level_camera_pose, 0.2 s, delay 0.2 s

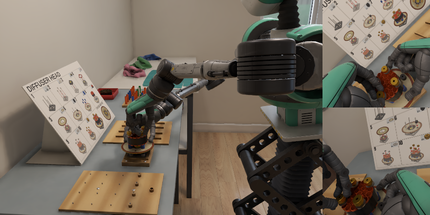R -87 417 845, -9 51 -86, -100 -2 9, 47, tips 18 5 124, 14 89 125, 6 44 74, -10 40 66, -21 39 59. L -70 365 796, 2 100 -1, 96 -2 -28, 6, tips 16 -37 123, 24 -61 125, 6 -54 123, -9 -41 58, -21 -40 52. Base. Camera 1296, -1 34 94, 100 2 0
R478604461491551414400498509047t500500500i500500500m500500500r500500500l500500500 L482591449502600499596498472006t500500500i500500500m500500500r500500500l500500500 B500500500

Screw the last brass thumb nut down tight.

R478605461492551414400499509048t498498500i499499500 L482591449500600500556499417000t499492498i499509497m500498501r499499499l500499499
